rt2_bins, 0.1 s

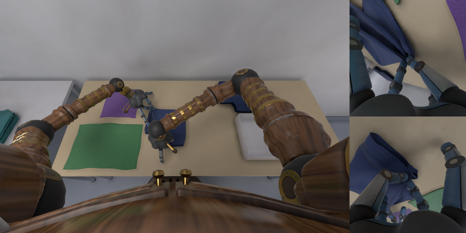R 373 69 852, 12 0 -99, 1 100 0, 1, tips 0 -12 175, 115 0 177, -4 8 174, -116 0 177. L 625 151 845, -8 -58 -81, -5 81 -58, 0, tips 0 8 183, 139 0 163, 4 -12 184, -138 0 164. Base. Camera 101 0 1705, 47 -2 -89, -3 -100 0

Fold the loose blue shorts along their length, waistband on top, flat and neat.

0 127 128 128 128 128 128 255 128 128 128 128 128 128 128 128 128 128 128 128 128 128 128 128 128 128 255 128 128 128 128 128 128 128 128 128 128 128 128 128 128 128
